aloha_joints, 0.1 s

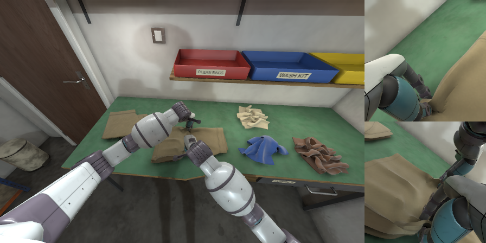R joints 33 20 -42 122 -2 -82 38, 573 10 821, 11 2 -99, 98 18 11, 11, tips 22 43 151, 30 73 153, 6 77 153. L joints 61 25 -52 97 26 -77 38, 743 17 831, -5 2 -100, -97 23 6, 0, tips 20 -49 152, 31 -66 155, 4 -64 155. Torso joints 499. Base. Head 6 46. Camera 183 8 1469, 70 7 -72, 10 -100 0
[1.058, 0.430, -0.906, 1.697, 0.449, -1.341, 0.662, 0.00, 0.020, -0.049, 0.152, 0.031, -0.066, 0.155, 0.004, -0.064, 0.155, 0.573, 0.349, -0.731, 2.131, -0.032, -1.426, 0.657, 0.09, 0.022, 0.043, 0.151, 0.030, 0.073, 0.153, 0.006, 0.077, 0.153, 0.499, 0.000, 0.000, 0.000, 0.098, 0.797]

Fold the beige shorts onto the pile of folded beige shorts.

[1.059, 0.430, -0.907, 1.696, 0.449, -1.341, 0.662, 0.00, 0.025, -0.080, 0.138, 0.028, -0.043, 0.144, 0.006, -0.051, 0.148, 0.566, 0.352, -0.735, 2.126, -0.049, -1.401, 0.662, 0.00, 0.025, 0.069, 0.141, 0.029, 0.056, 0.146, 0.006, 0.068, 0.150, 0.499, 0.000, 0.000, 0.000, 0.098, 0.797]
